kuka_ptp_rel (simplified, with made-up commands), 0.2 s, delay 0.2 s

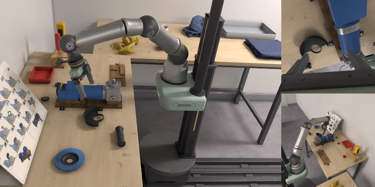R joints -48 48 -33 60 33 96 34, 521 352 128, -33 3 -94, -25 -97 5, 101. Torso joints 451. Camera 418 1464 847, -11 -83 -55, -99 7 8

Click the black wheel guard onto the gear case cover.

PTP_REL {A1 -1.00, A2 2.70, A3 1.60, A4 -2.52, A5 1.35, A6 -0.17, A7 3.01}
